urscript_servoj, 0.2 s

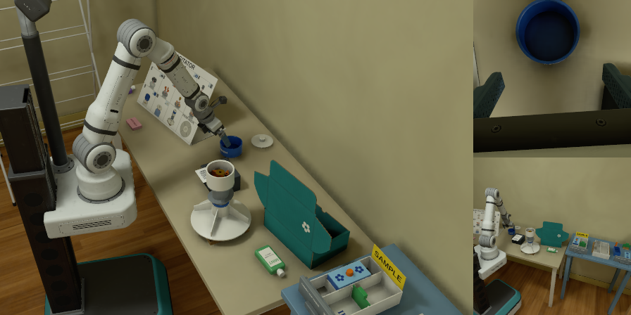R joints -25 24 127 -3 4 3, 515 212 110, 38 17 -91, 42 -91 0, 110. Torso joints 421. Base. Camera 198 -1514 1409, 17 76 -62, 98 -21 1
servoj([-0.4376, 0.4242, 2.2181, -0.0512, 0.0707, 0.0534])
rq_move(0)
set_torso([0.421])
set_base([0.000, 0.000, 0.0000])

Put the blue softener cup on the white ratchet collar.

servoj([-0.4468, 0.4315, 2.2173, -0.0730, 0.0634, 0.0785])
set_base([0.000, 0.000, 0.0001])
